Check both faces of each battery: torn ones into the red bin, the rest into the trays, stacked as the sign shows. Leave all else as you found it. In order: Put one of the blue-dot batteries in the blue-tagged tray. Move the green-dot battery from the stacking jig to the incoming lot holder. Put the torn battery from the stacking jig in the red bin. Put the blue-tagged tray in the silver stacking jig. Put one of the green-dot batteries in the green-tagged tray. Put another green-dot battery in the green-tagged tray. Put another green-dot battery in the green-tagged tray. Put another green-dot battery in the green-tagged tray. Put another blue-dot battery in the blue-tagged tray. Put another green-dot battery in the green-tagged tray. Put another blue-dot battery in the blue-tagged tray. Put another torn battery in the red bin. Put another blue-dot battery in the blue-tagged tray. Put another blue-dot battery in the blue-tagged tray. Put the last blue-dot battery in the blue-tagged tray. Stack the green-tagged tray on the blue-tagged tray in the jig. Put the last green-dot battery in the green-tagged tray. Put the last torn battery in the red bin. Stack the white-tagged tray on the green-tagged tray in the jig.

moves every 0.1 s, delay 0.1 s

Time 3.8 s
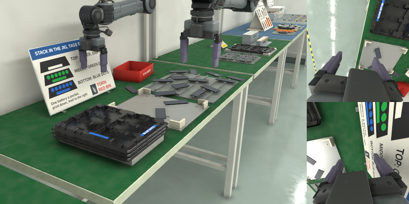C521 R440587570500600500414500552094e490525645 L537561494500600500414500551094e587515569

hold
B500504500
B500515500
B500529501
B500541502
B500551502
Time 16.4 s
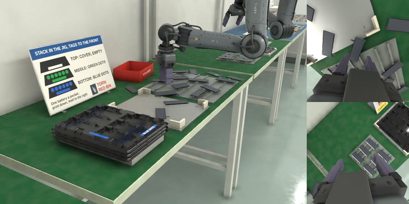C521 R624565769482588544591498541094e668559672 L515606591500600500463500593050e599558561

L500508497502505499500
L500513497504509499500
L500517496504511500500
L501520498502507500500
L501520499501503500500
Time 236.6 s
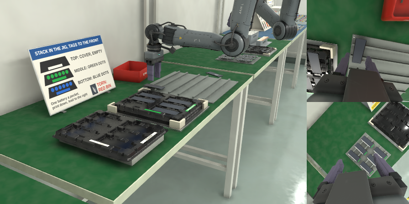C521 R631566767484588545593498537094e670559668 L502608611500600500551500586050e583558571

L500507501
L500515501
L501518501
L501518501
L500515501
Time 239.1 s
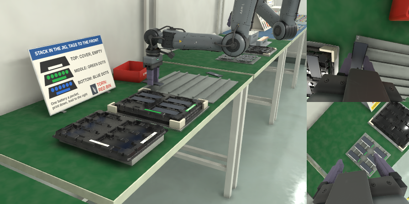C521 R631565768484588545593498537094e670559668 L499611604500600500551500586037e583558571

L485491454500500500500
L485494452
L485495451
L486496450
L487497450
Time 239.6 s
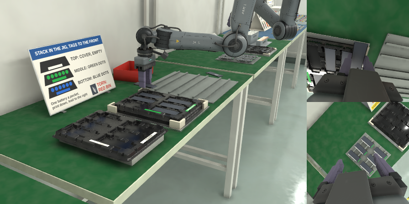C521 R631565767484588544593499537094e670559668 L491607577500600500551500586037e581558570

L487498451
L488498451
L489498452
L490499455
L492500465
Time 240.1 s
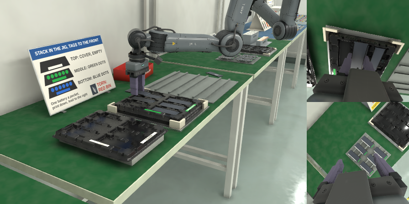C521 R631566767484588544593499537094e670559668 L485606553500600500551500586037e575557567

L495500476
L498500488
L499499496
hold
L500500500
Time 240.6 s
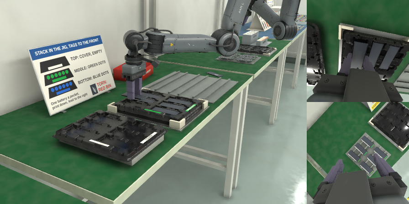C521 R631565767484588545593499537094e670559668 L483606544500600500551500586037e571556565

hold
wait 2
L500505500
L500509500
L500510500
L500509500
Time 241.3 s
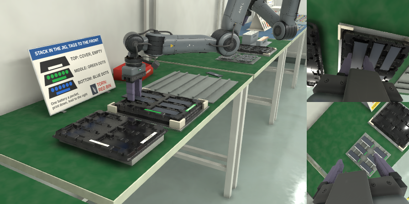C521 R631566767484588545593498537094e670559668 L483609543500600500551500586037e571556565

L500507500
L500506500
hold
L500502500500500500510
L500501500500500500507
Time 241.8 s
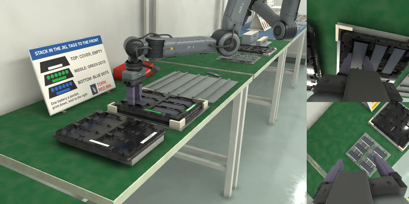C521 R631565767484588545593498537094e670559668 L483612543500600500551500586037e571556565

hold
hold
hold
hold
hold
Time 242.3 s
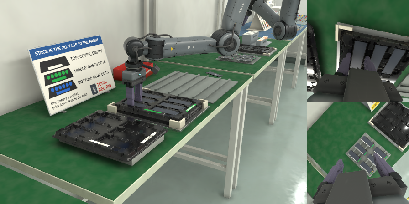C521 R631566767484588545593498537094e670559668 L483612543500600500551500586044e571556565

hold
L501491502
L503484507500501500506
L510485521500502500500
L518490536500503500500
L523497545500504500500
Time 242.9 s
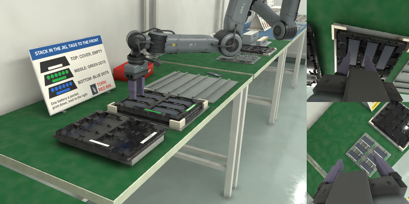C521 R631566767484588545593499537094e670559668 L487606552500600500553500585044e577558567

L524500547500504500500
L524501547500504500500e525502502
L523501548501504499500e522501499
L523501548501504499500e519501499
L523501548500504500500
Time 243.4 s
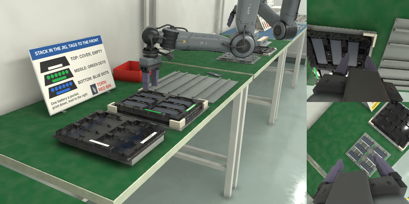C521 R631566767484588545593498537094e670558668 L499606576500600500559500581050e588559568

L524501548500504500500
L524501547501504500500
L525501547501504500500
L526501546500504500500
L527501545500504500500
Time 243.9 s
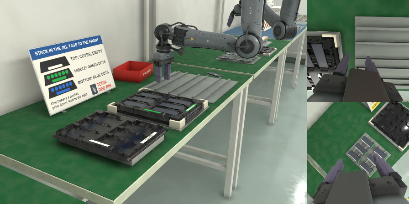C521 R631565768484588545593498537094e670559669 L515607605500600499566501575050e595559564

L528501544501504499500
L530501544501504499500
L532501543500504500500
L533502541500504500500
L534502540501504500500
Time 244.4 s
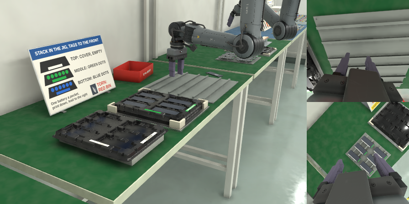C521 R631566767484588545593498537094e670559669 L533608629500600499571501570050e593559563

L535502540501504500500
L536502538500504499500
L538502537500504499500
L539502537501504500500
L539503536501504500500
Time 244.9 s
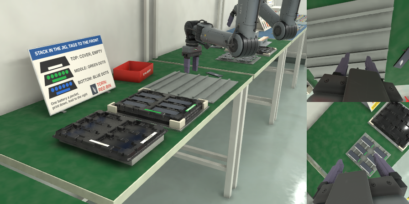C521 R631565767484588545593498537094e670559669 L554609651499600500577501564050e589559568

L540503535500503499500
L540502536500503499500
L539502536501504500500
L539502535501504500500
L537502533500504500500
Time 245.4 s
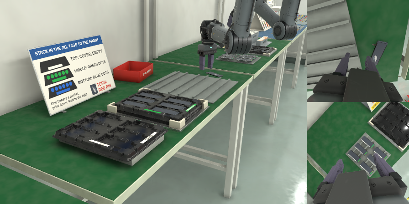C521 R631565767484588545593498537094e670559669 L574611668499600500580501559050e587558578

L530501527500503499500
L521500518501502499500
L511500509
L504501503
L501501501500500500500
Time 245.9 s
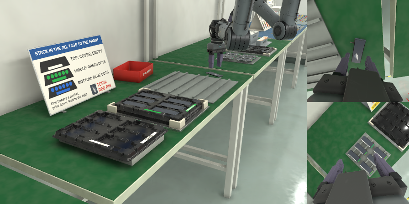C521 R631566767484588545593498537094e670559669 L586611679500600500583500556050e589557588

hold
hold
hold
L500507500
L500515500
L500518500
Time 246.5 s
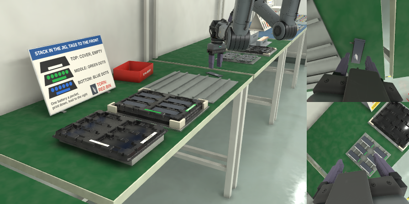C521 R631565767484588545593498537094e670559668 L586613679500600500583500556050e590557589

L500518500
L500515500
L500510499
L500505500
L500502500
